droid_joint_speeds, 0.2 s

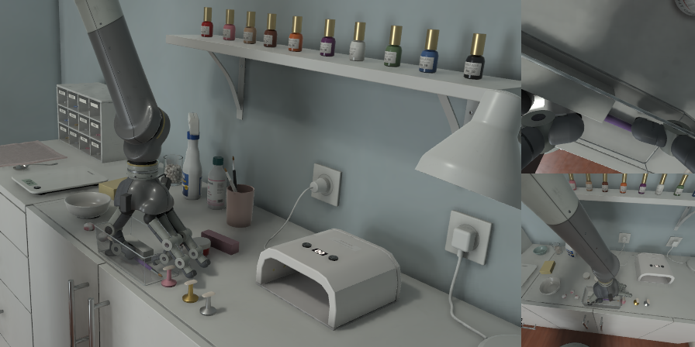R joints 56 53 -22 110 34 27 -6, 178 -480 17, -4 -2 -100, -32 -95 3, 41, tips 0 -34 158, 30 122 160, 0 31 160, -30 124 157. Torso joints 849. Camera -898 -767 543, 96 5 -29, 8 -100 6

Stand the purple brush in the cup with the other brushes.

[0.03, 0.07, 0.04, -0.04, 0.04, -0.05, -0.01, 0.73, 0.000, 0.000, 0.000, 0.000, 0.000, 0.000, 0.000, 0.000, 0.000, 0.000, 0.000, 0.000, 0.000]
